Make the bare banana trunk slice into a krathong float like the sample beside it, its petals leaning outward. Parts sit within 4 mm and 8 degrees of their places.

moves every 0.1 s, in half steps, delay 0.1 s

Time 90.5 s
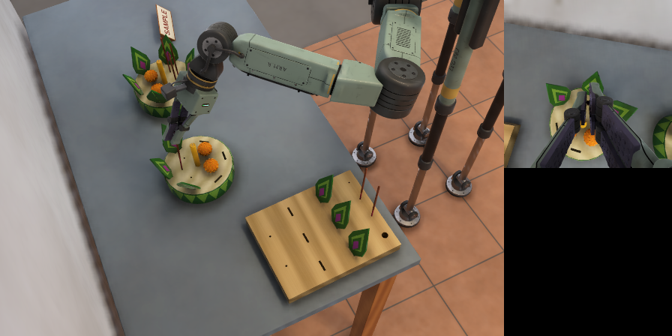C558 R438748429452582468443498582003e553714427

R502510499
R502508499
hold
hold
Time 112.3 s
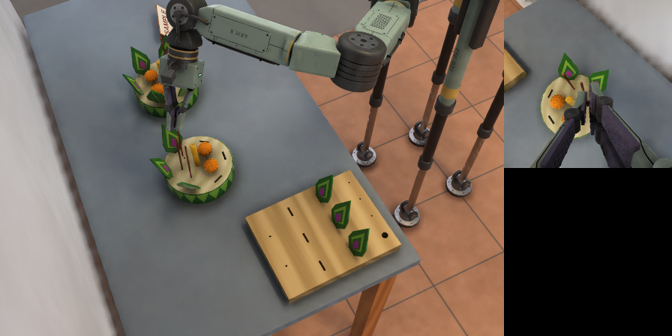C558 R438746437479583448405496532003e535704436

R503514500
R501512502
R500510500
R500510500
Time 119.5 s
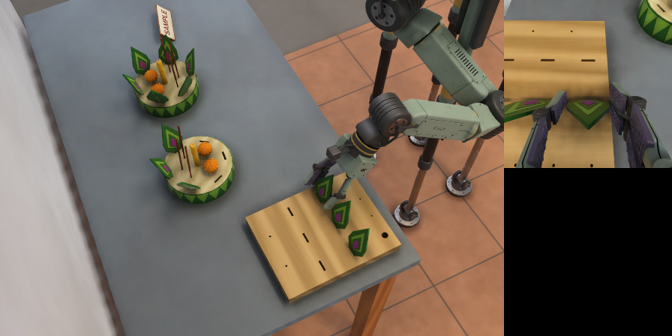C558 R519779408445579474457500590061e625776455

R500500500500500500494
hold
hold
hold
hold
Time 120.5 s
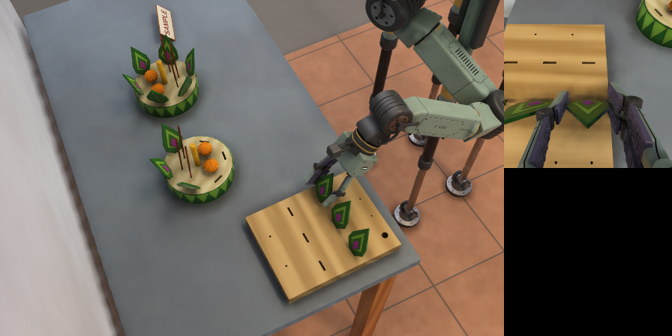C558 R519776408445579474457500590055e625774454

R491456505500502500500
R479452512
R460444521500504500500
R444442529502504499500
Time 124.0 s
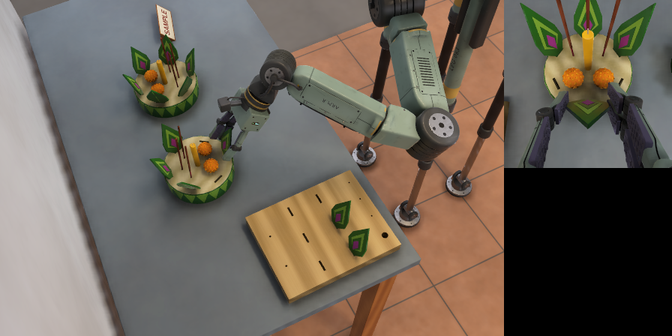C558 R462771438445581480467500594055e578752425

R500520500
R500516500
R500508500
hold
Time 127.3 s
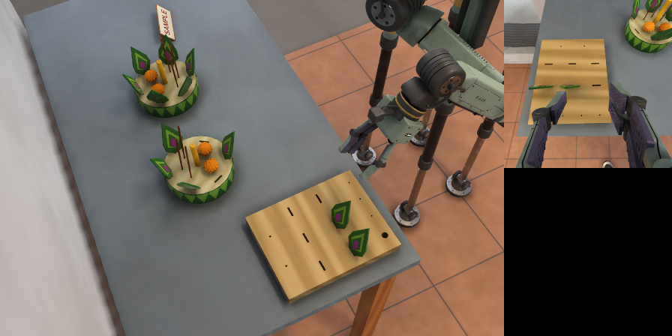C558 R539749407444579475459499591061e630763453

R518538458499496498500
R502532470
R492530481500498500500
R487524487
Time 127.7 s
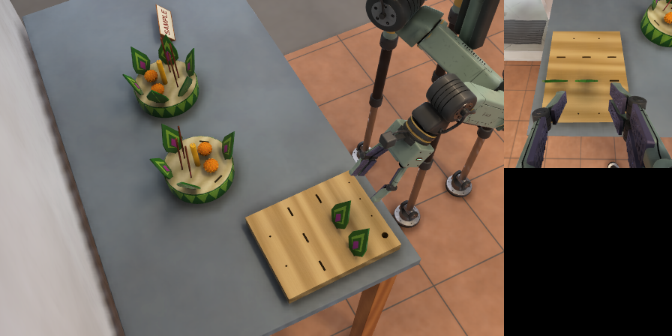C558 R542757398444579474458500591061e630768456

R488516494
hold
hold
hold
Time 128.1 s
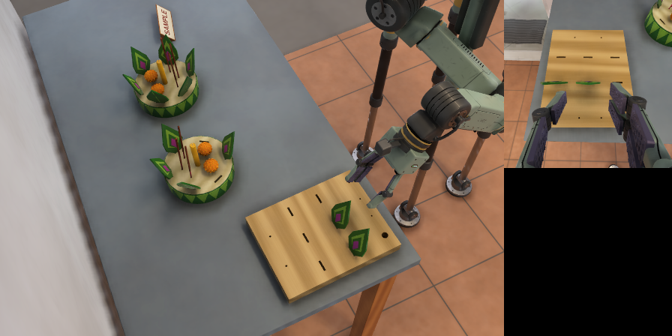C558 R541760397444579474457500590061e629770455

R493510498
R484522492
R475538487
R468546485
R465548484
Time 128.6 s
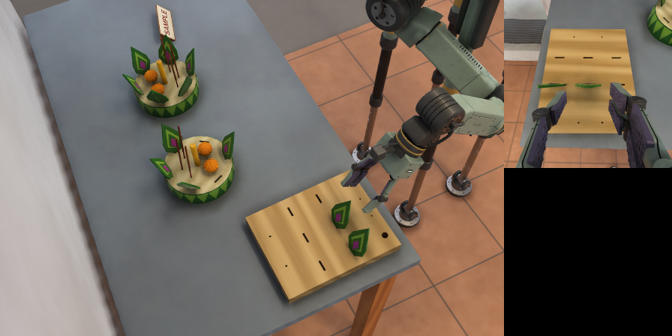C558 R538764396444579474457500590061e627772455

R468546485
R475538487
R480530490
R484522492
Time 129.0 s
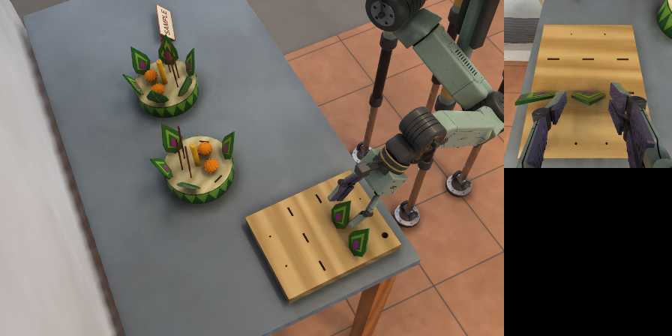C558 R531773393444579474457500590061e624776454

R488518494
R488518494
R488516494
R492510496
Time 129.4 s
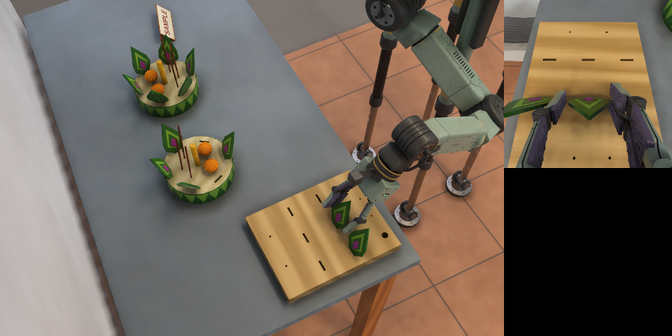C558 R528778391444579474457500590061e622778454

hold
R500500500
R500500500500500500494
hold
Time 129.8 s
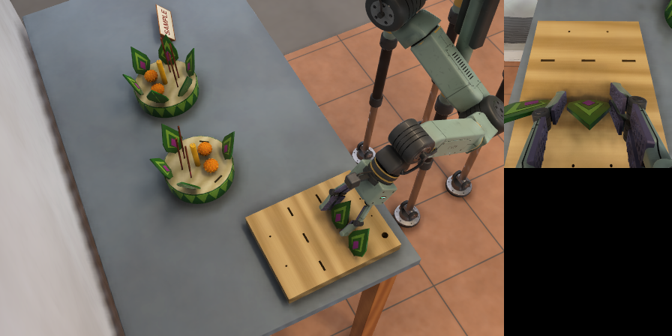C558 R527779391444579474457500590061e621779454

hold
hold
hold
hold
R500484500
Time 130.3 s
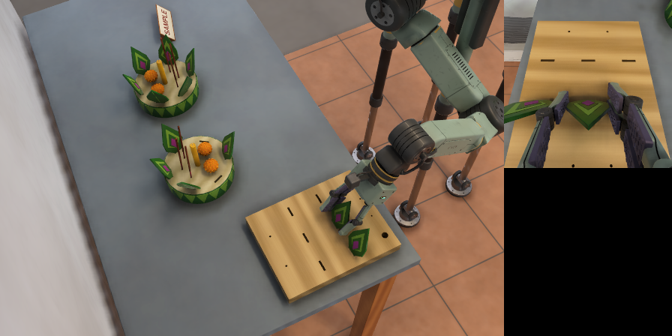C558 R527779391444579474457500590055e621779454

R501468502
R501452502
R501446502500502500500
R494428502500512500500
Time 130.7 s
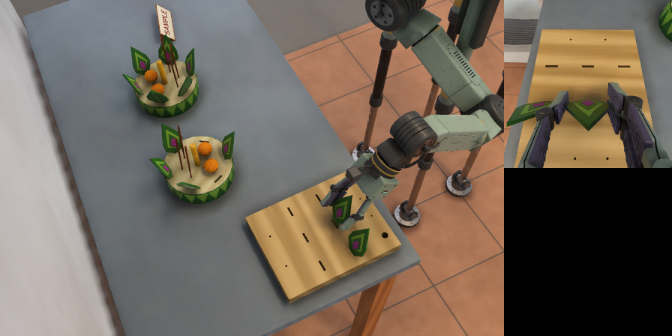C558 R527772391444579474457500590055e621775452

R485418507500524500500
R465412514500532500500
R446416522500536500500
R427428529499538498500
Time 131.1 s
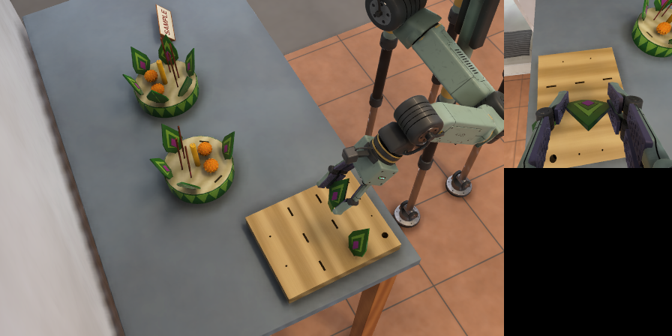C558 R522754393441579484474500597055e619763444

R416444535499538498500
R408460539500538500500
R406472538500536500500
R402482541500536500500
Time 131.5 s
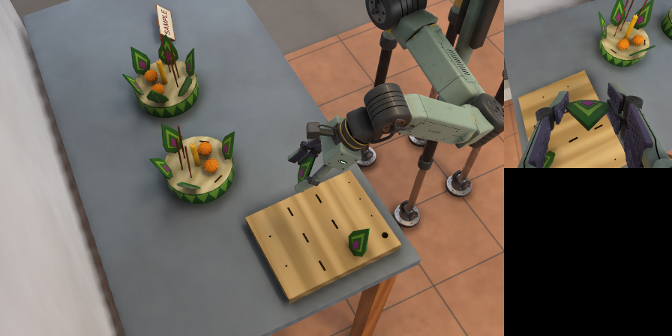C558 R504743400440580501502500600055e606752433

R399492543500538500500
R401502542500538500500
R401512542500538500500e408496480
R402524541500536500500
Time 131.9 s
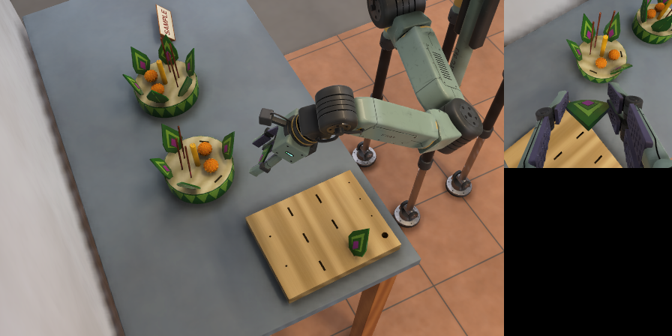C558 R483742409443580518530500596055e589746426

R407538540500536500500
R417552534497536500500
R429564530497534500500
R453572521500528500500
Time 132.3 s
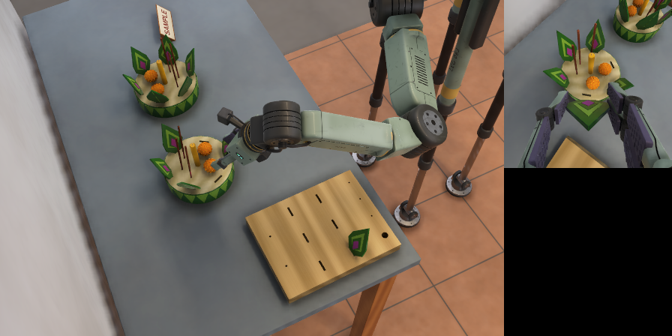C558 R464751417451581532554500584055e570747424

R474574512500522500500
R488564504500512500500
R496544501498504501500
R500524500
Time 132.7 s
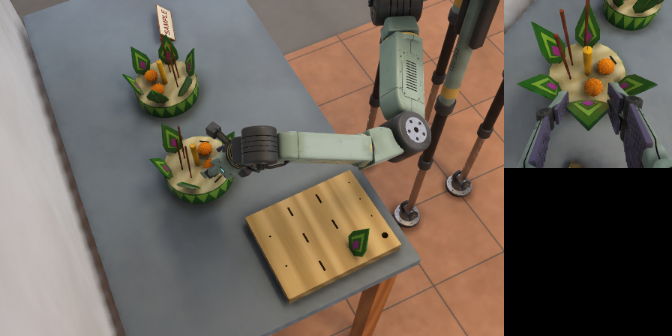C558 R459765420456581538565499576055e563753425

hold
R500500500500500500500
hold
hold
R502506499
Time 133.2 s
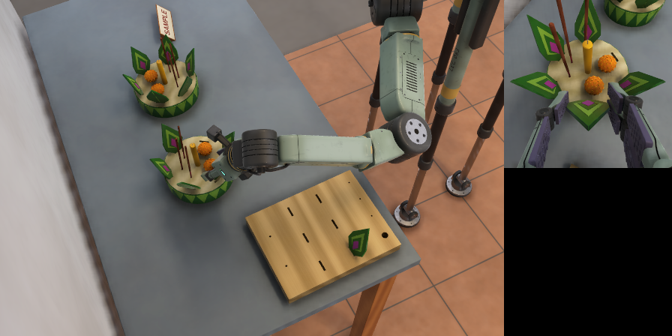C558 R459767420455581538565500576055e563755425

R502512499
R500514497
R499510498
R500510500
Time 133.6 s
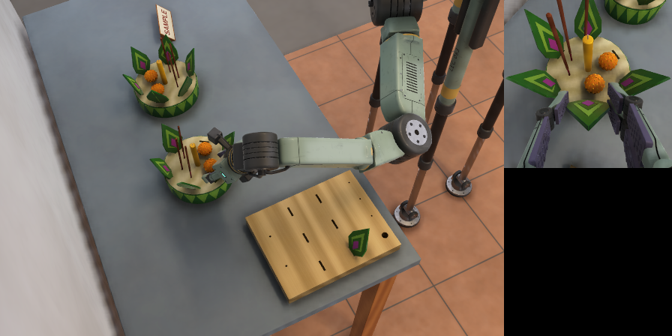C558 R459769419455581538565500576055e564756426

R501510502
R500508500
hold
R500500500
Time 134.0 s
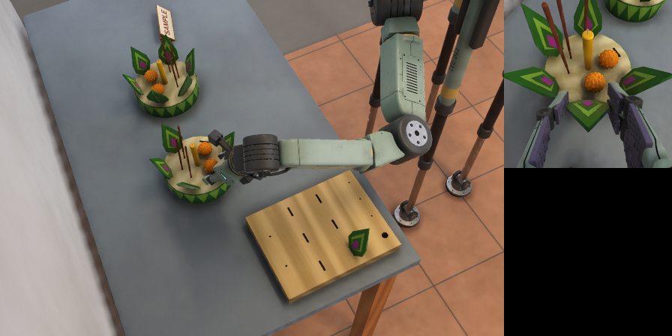C558 R459771419455581538565500576055e564757426

hold
R500500500
R500510500
R500518500
R500520500
R500516500
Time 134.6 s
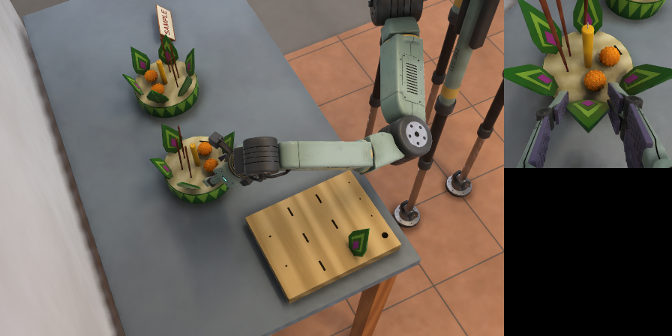C558 R459773419455581538565500576055e564758426

R500510500
hold
hold
R500500500500500500506
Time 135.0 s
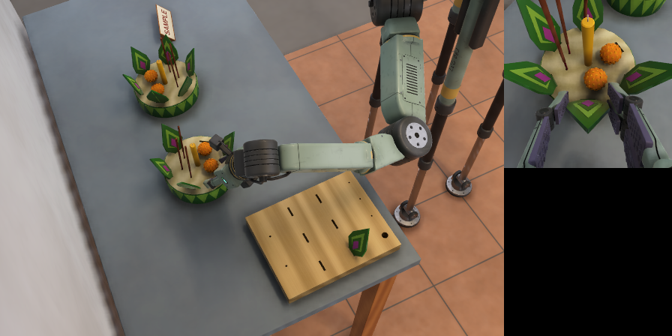C558 R459775419455581538565500576055e565759426

hold
hold
hold
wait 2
R508486494
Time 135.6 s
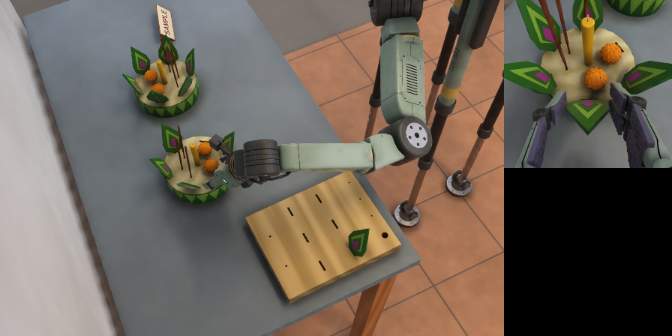C558 R459775419455581538565500576061e565759426

R516468485
R526452478
R532444473
R539436469500496500500
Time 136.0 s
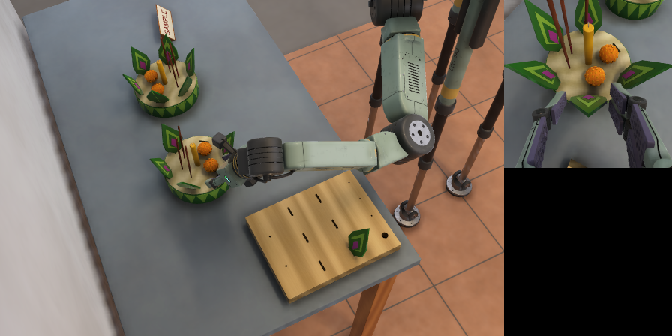C558 R462769417455581538565500576061e566756426

R547432466500490500500
R560432463500480500500
R576436461501468502500
R590446463501462502500
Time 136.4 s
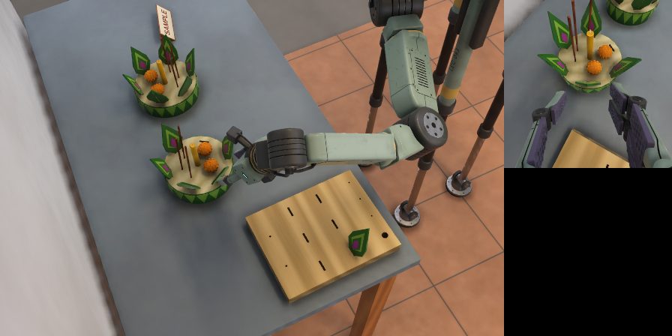C558 R472755410452581534559500581061e572749424

R599456468503462500500e587504514
R603468470502462499500
R606476473500462500500
R609480474501462502500
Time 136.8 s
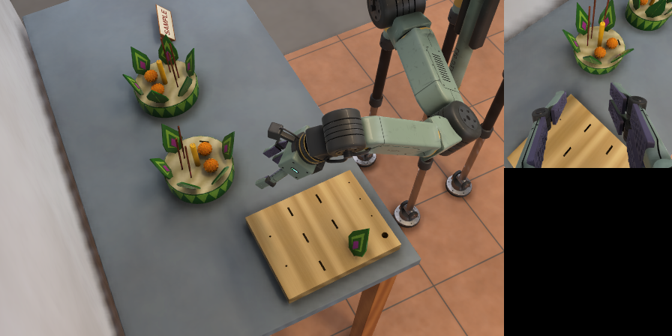C558 R493746402444580520534500594061e591749427

R610486475501462502500
R612494474500462500500
R612500474500462500500
R611506469502460499500
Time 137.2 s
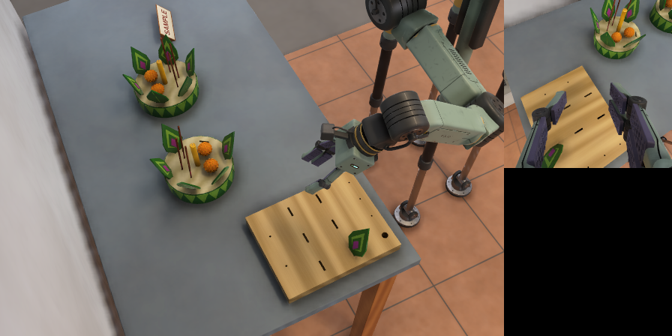C558 R516742397439579503506501600061e610752435

R609512468503460500500
R604524464500462500500
R594532462500464500500
R576540461500468500500
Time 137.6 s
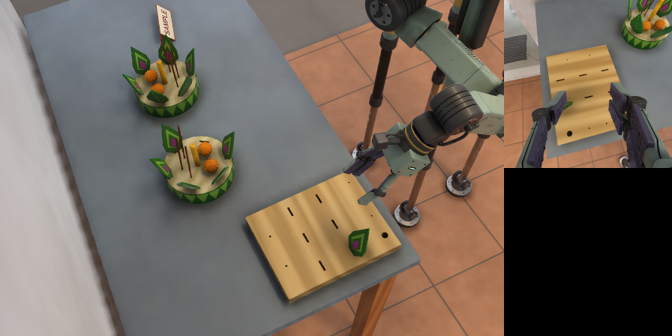C558 R539745390440579486477500597061e624757445

R549542465500474500500
R525544470500482500500
R507540477500490500500
R493530485499496498500
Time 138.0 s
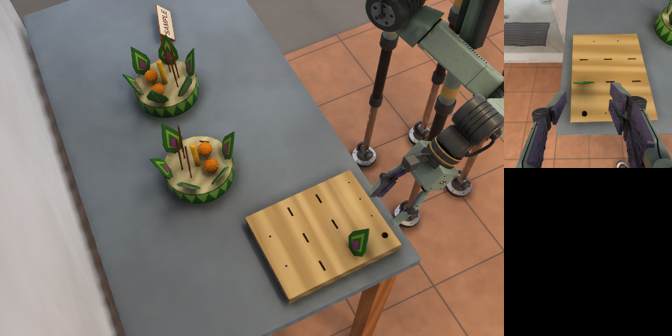C558 R551754383444579475459499591061e629763452

R487526490
R489516496
R496506498
hold
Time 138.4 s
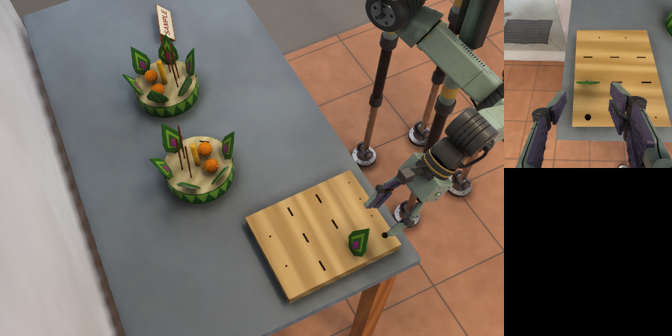C558 R549759380445579474457500590061e628766452

hold
R492510496
R483524491
R475538487
R471546485e478528494
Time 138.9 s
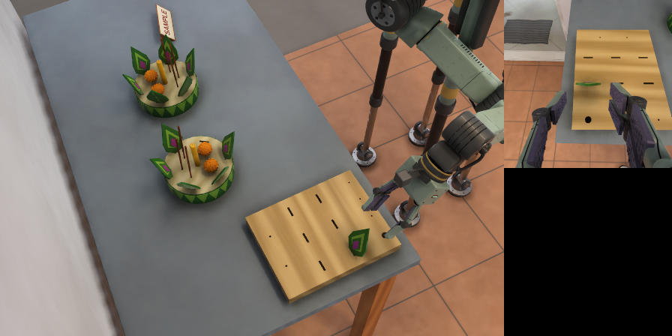C558 R547762379445579474457500590061e627767452

R466548483
R465548484
R473538488
R481528492
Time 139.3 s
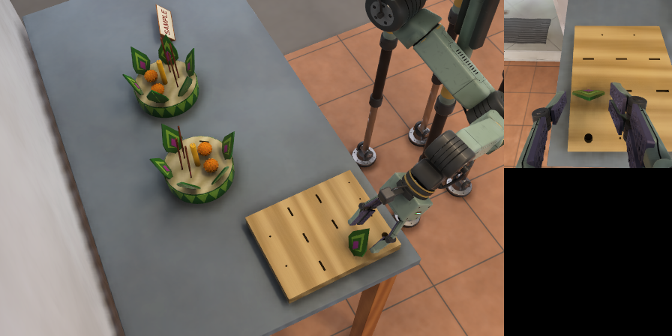C558 R540772376445579474457500590061e623772451

R484522492
R485520494
R488518494
R489516493
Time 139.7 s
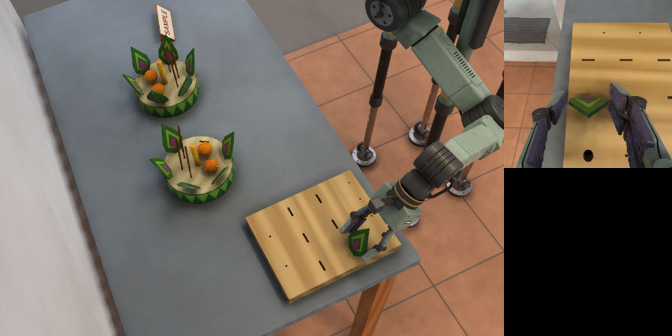C558 R536777374445579474457500590061e621774450

R494510495
R497504500
hold
R500500500500500500494
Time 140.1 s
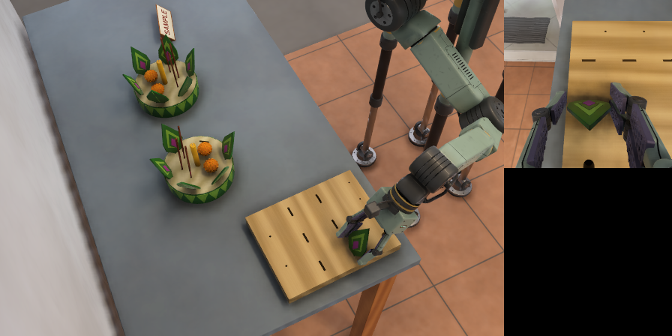C558 R535779374445579474457500590061e620775450

R500500500
hold
hold
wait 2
R500484500
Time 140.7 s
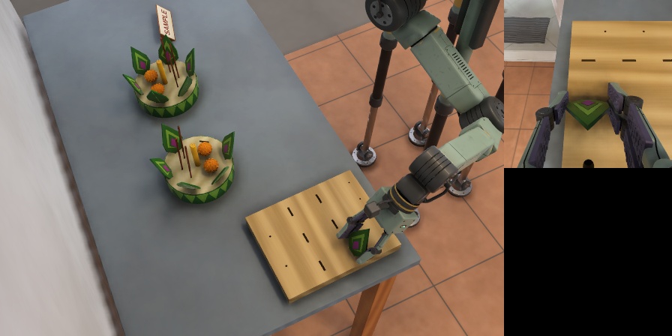C558 R535779374445579474457500590055e620775450

R500468500
R501458502
R500456503
R490452510501498502500
